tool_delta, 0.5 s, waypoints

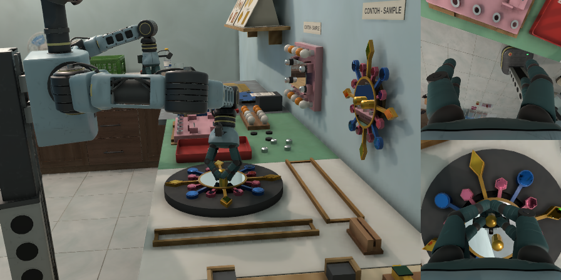R 14 427 1065, -9 91 -41, -98 0 21, 0, tips 19 -6 127, 19 5 126, -19 17 131, -19 -16 131. L -244 261 1650, 0 100 0, 34 0 -94, 112, tips 19 66 131, 19 -66 131, -19 -66 131, -19 66 131. Base. Camera 488, -1 29 96, 100 4 0

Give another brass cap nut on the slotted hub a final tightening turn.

R499505499487500529514t500492504i500510505m500497501r500502500 L500500500500500500500 B500500500
